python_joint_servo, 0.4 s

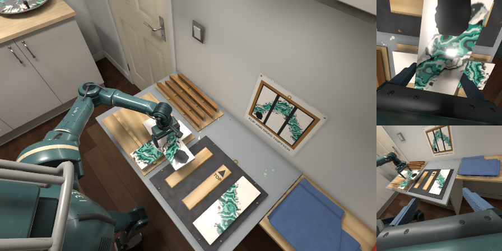R joints -25 53 64 126 -63 84 -25, 323 -359 306, 57 67 -48, 71 -69 -12, 110. L joints 73 64 -79 107 -98 88 -36, 430 307 95, -1 0 -100, -98 -18 1, 103. Torso joints 366. Base. Camera 318 -192 958, 23 51 -83, 91 -41 -1
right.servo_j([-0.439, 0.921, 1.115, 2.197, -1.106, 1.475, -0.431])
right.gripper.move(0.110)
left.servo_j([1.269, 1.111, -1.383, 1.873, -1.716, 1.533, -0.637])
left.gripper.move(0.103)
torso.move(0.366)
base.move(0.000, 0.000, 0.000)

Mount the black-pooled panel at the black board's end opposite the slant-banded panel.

right.servo_j([-0.439, 0.922, 1.116, 2.196, -1.105, 1.475, -0.431])
left.servo_j([1.321, 0.942, -1.437, 1.816, -1.725, 1.541, -1.103])
left.gripper.move(0.093)
